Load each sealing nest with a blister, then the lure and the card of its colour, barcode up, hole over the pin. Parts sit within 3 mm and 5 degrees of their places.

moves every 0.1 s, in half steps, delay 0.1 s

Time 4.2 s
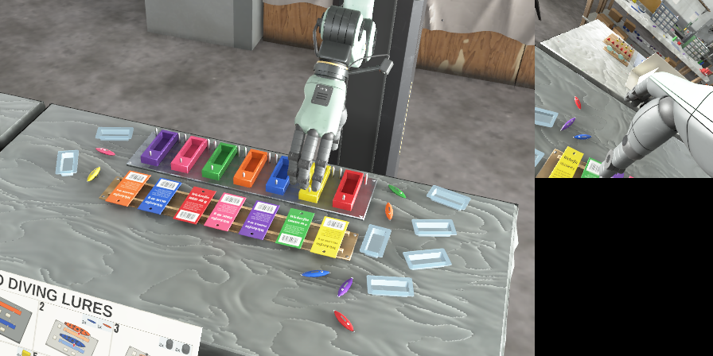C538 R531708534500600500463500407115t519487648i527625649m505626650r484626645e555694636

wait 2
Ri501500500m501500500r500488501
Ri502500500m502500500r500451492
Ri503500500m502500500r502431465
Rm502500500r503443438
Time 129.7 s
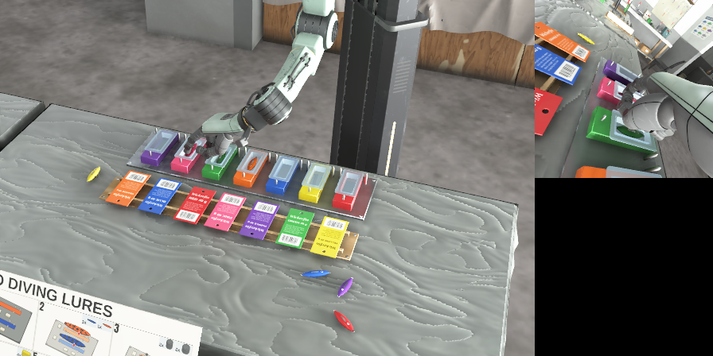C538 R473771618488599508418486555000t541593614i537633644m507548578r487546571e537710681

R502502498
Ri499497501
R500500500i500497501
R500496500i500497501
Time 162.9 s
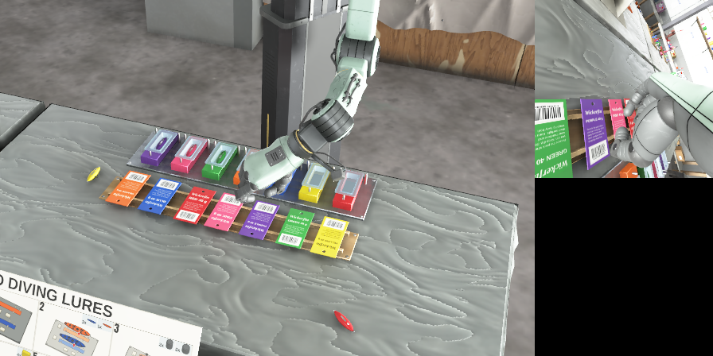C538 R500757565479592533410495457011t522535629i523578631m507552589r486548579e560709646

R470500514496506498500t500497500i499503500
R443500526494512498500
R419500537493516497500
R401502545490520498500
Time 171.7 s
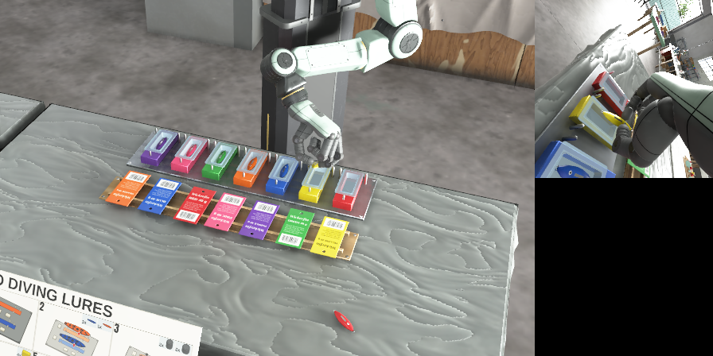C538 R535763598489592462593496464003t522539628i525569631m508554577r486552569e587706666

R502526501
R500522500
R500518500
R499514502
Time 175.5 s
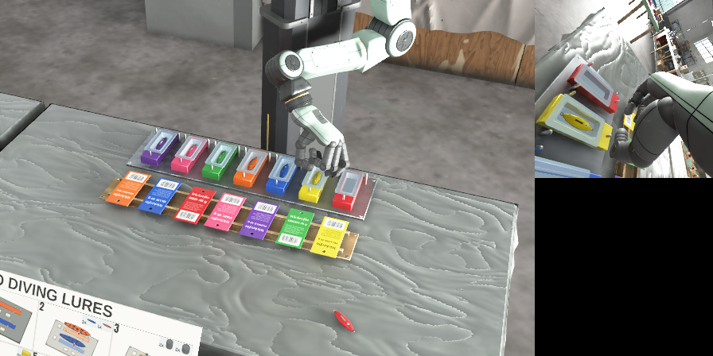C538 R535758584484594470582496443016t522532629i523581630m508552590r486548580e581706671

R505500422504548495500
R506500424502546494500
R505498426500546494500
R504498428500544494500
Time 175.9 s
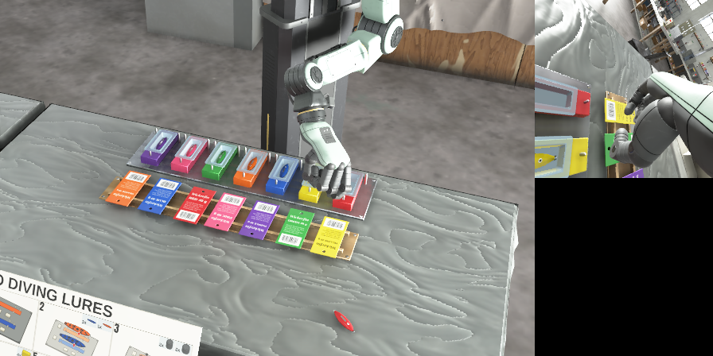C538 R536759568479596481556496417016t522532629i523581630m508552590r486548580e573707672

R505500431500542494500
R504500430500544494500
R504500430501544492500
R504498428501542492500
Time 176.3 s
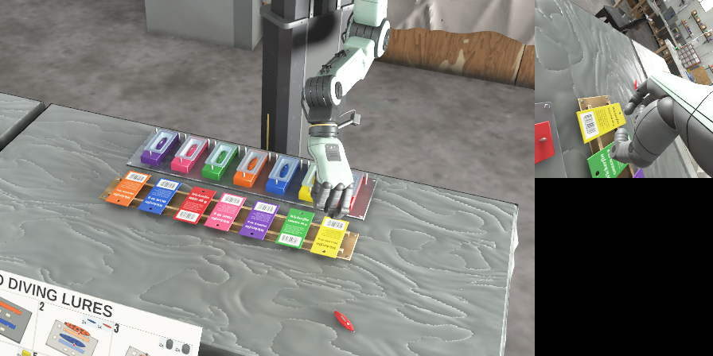C538 R537758553479597490525496403016t522532629i523581630m508552590r486548580e566709665

R504498428499544493500
R504500428499546493500
R503500425499546493500
R504498424497546492500
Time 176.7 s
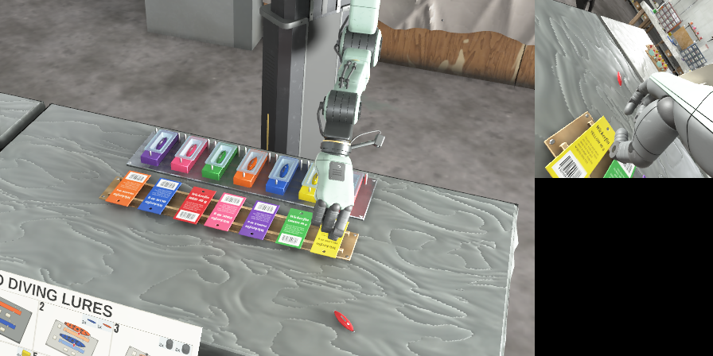C538 R538758537483599497491496400016t522532629i523581630m508552590r486548580e561710651

R505498422497548492500
R503500421497550492500
R505506417494552493500
R505516415492554492500
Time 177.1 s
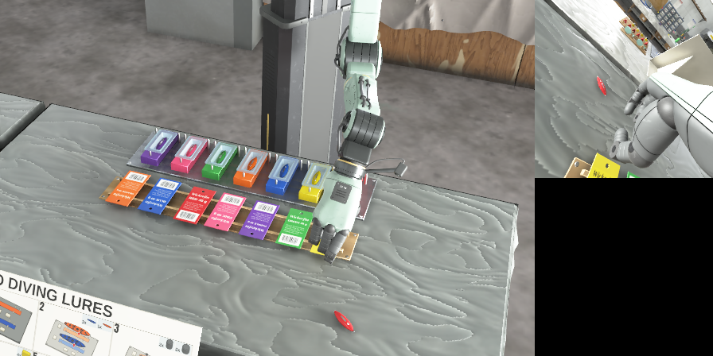C538 R539758522488599501460496409016t522532629i523581630m508552590r486548580e560708637

R506524420492552492500
R505530432493544495500
R503536447495534496500
R502538453495530496500
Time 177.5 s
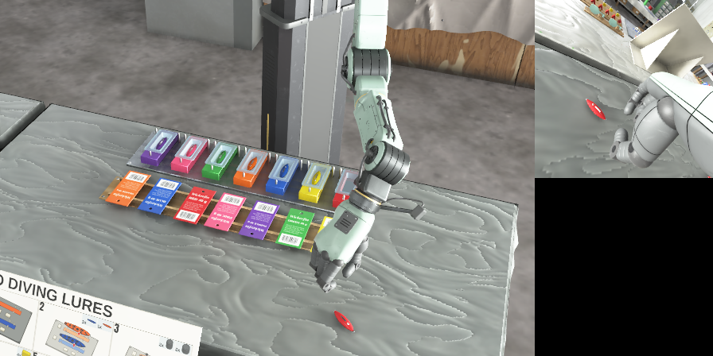C538 R540765503494600499426495433016t522532629i523581630m508552590r486548580e562701611

R501532461494526498500
R502526468496520498500
R501518483498512499500
R500506494
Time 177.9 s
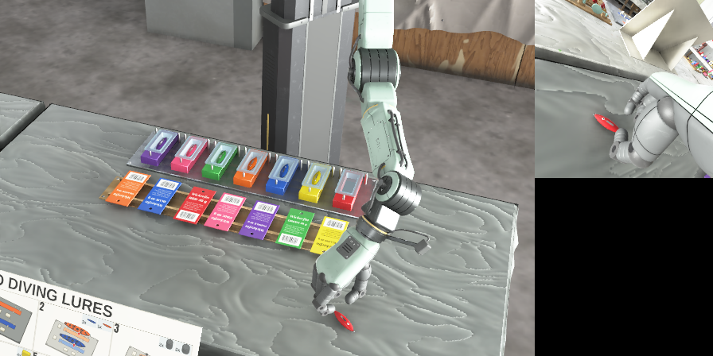C538 R541771495495600498415495447016t522532629i523581630m508552590r486548580e564694599

hold
hold
hold
hold
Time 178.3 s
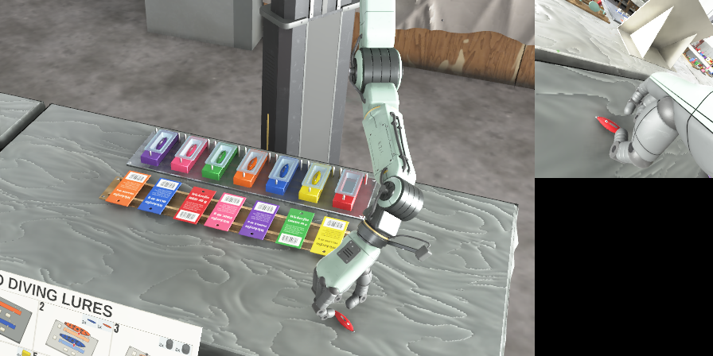C538 R541772495495600497415495448016t522532629i523581630m508552590r486548580e564694599

R502508501
R502514501500498500500
R500518500
R500520500
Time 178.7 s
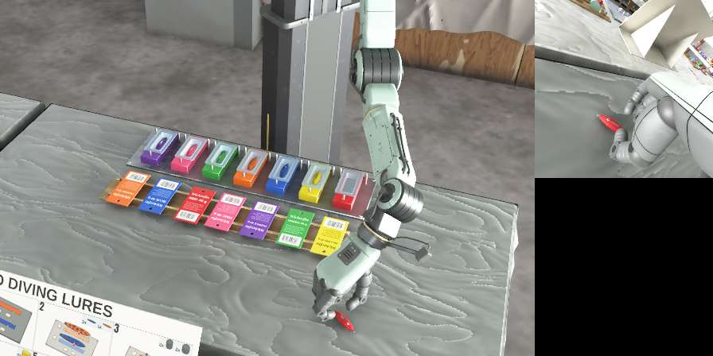C538 R541773495495600498415495447016t522532629i523581630m508552590r486548580e564694599

R500518500
R500514500
R500508500
hold
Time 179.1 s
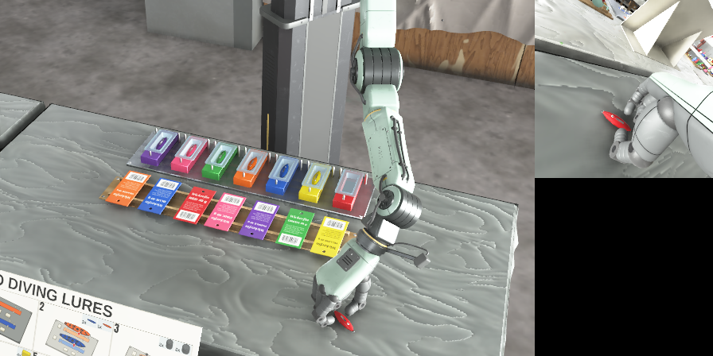C538 R541777495495600498415495447016t522532629i523581630m508552590r486548580e564693597

hold
Rt500502500i500498500
R501500498498498499500t500505500i500495500
hold
R500500500500500500500i500495500
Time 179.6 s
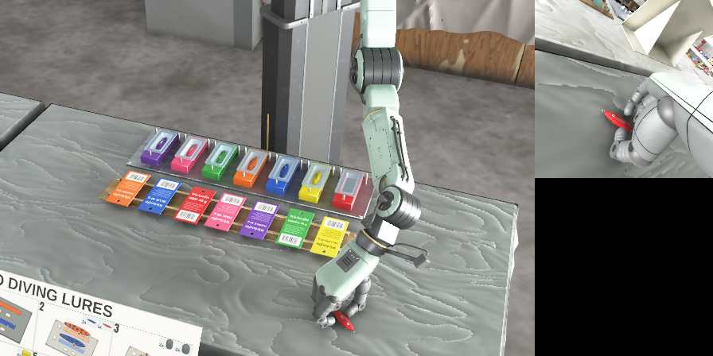C538 R541778495496600497416495446011t522535629i523578630m508552590r486548580e564693598

Ri501495500
Rt500501500i501495500
Rt500502500i501495500
Rt500503500i500495500
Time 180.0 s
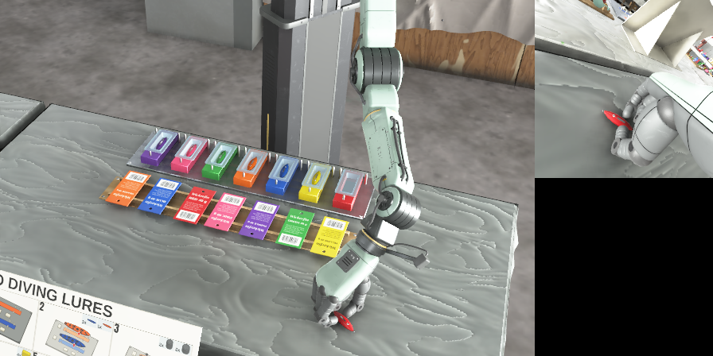C538 R541778495496600497416495446006t522537629i524573631m508552590r486548580e564693597

Rt500503500i500495500
Rt500500499i500499499r500500499
Rt500502498i500498498m500500497r500500497
Ri501498498m500500496r500500496
Rt501504499i501496499m500500496r500500496
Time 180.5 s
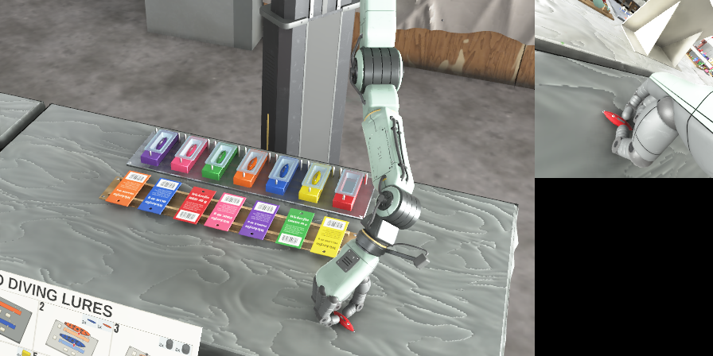C538 R541778495496600497416495446004t522538628i524570630m508552589r486548579e564693597

Rm500500496r500500496
Rm500500496r500500497
Rm500500496r500501497
R500498500m500500496r500501497
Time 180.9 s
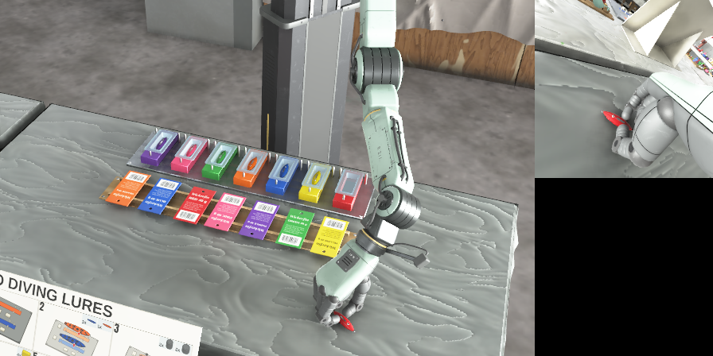C538 R541778495496600497416495446003t522539629i525569631m508553583r486548574e564693597

R500492500r500501498
R500484500t500505498i500495498m500501498r500501498
R500472500
R500462506502494501500
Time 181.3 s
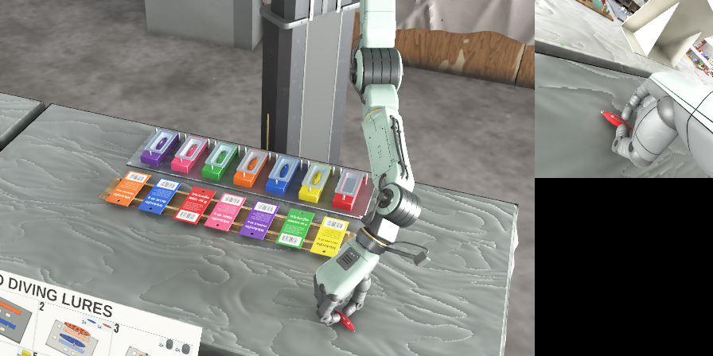C538 R541776495496600497416495446003t522539629i524569631m508553579r486550570e564694598

R499452519504486502500m500500498r500501499
R496446529504480502500
R495452542503470503500
R495458552505462504500
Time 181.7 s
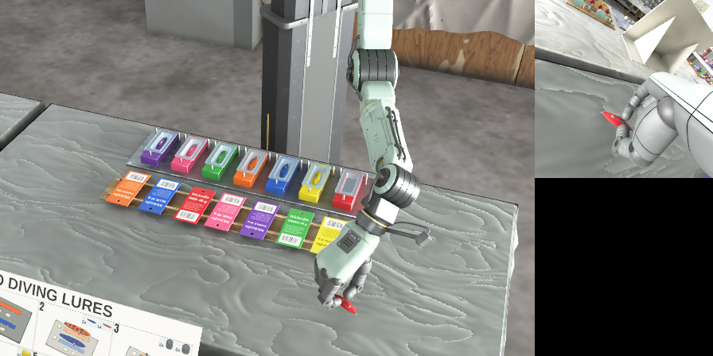C538 R541764499495600498423495436003t522539629i524569631m508553577r486551569e562700611

R497466559506458507500
R497480568506450507500
R500494578508446508500
R502498581505446509500
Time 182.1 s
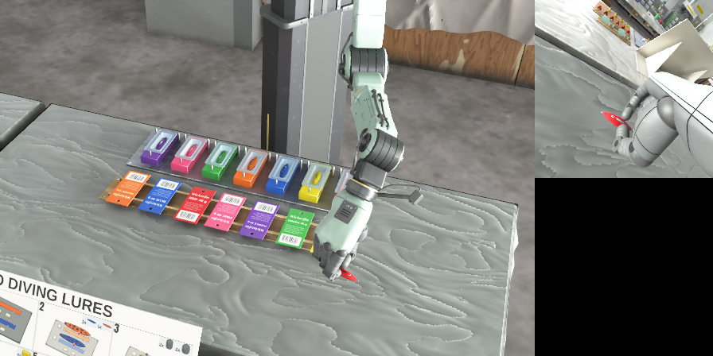C538 R540758511491600500445495416003t522539629i524569631m508553577r486551569e561706625

R505500580503446508500
R505502580502448510500
R508502579502448510500
R510502580502448510500
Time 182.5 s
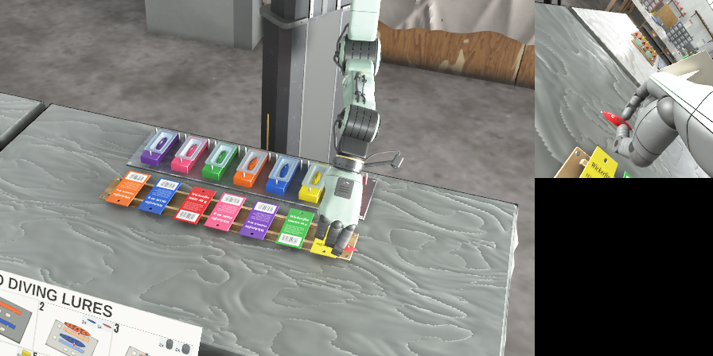C538 R541758531483598496489494401003t522539629i524569631m508553577r486551569e561710651

R510502578501450509500
R513502577499450508500
R515502578499452508500
R516502581499452508500
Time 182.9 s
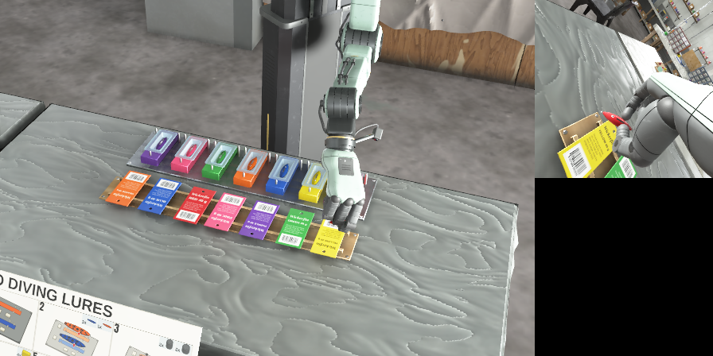C538 R543758546479597489523494403003t522539629i524569631m508553577r486551569e564709664

R518504581499450508500
R518504581500450506500
R520504582498452506500
R521504583495452507500
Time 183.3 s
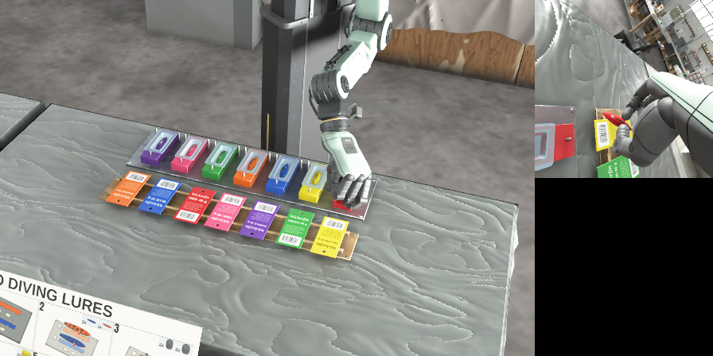C538 R547758564479595479557495418003t522539629i524569631m508553577r486551569e572706676

R522504586495450507500
R522504586496450505500
R522504581496452505500
R518514564497460503500
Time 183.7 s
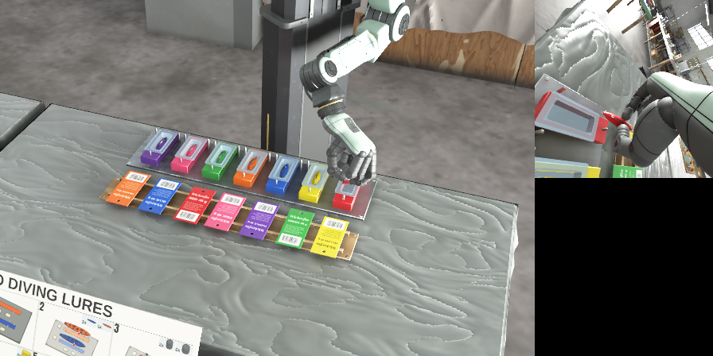C538 R553758584485592465586494449003t522539629i524569631m508553577r486551569e586702683

R513530540499474502500
R507536520502488501500
R501534509
R498528504
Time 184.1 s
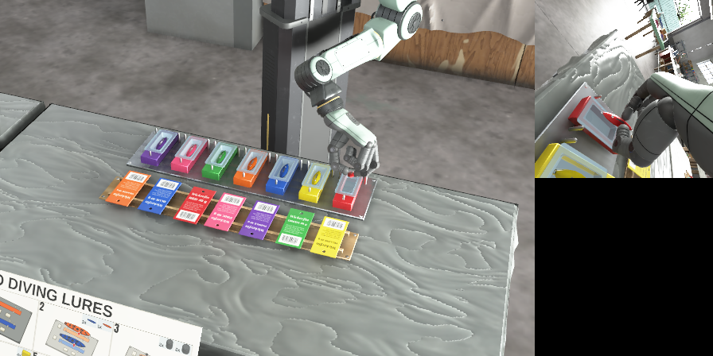C538 R555763591490591461593495464003t522539629i524569631m508553577r486551569e589701683

R498522499
R498518499
R500514500
R500508500
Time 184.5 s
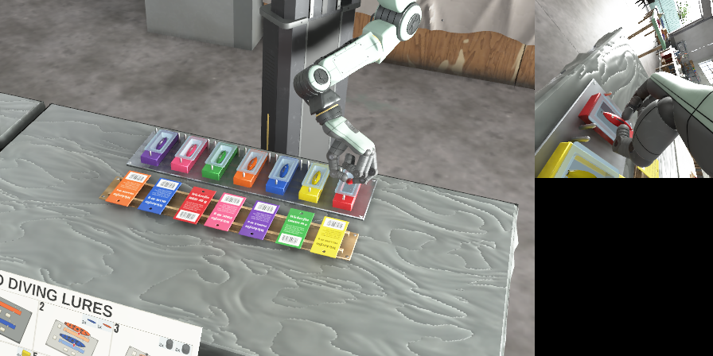C538 R555768591490592462593495464003t522539629i524569631m508553577r486551569e589702682

hold
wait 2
R499500502
R500502504
R501504503
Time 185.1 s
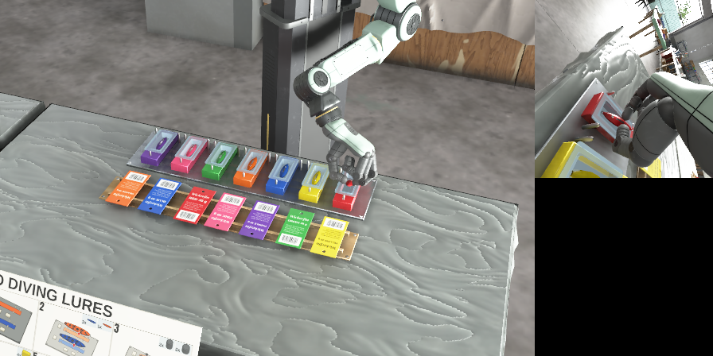C538 R555769592490592462593495464003t522539629i524569631m508553577r486551569e589702682

hold
hold
Rt501503499i501496498r500500499
Rt500501500i500499500r500500499
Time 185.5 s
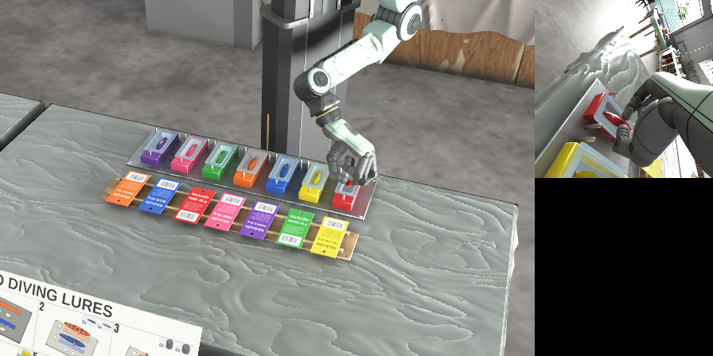C538 R555769592490592462593495464003t522539629i524569631m508553577r486551569e589702682

Rt500499500i500501500r500500501
Rr500500501
Rt500498500i500502500
hold
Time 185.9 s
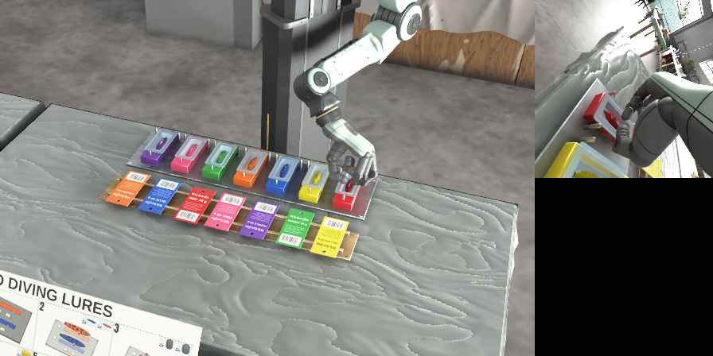C538 R555769592490592462593495464004t522538629i524569631m508553577r486551569e589702682

R500496500t500496500i499504500
R499490497t500493500i498510500m500499504r500499503
R495486487t500496500i499508500m500500507r500498506
R492486479t500499500i500504500m500499509r500498507
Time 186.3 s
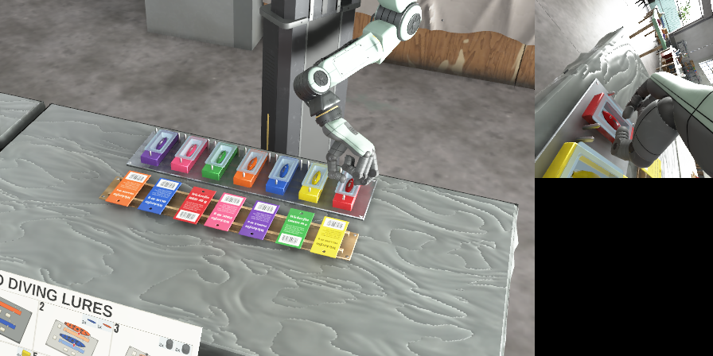C538 R555768591490592462593495464013t522533629i523577631m508553579r486550571e588702681

R494492484t500502500m500500507r500499506
Rt500502500m500500505r500499504
Rm500500503
Rr500500501
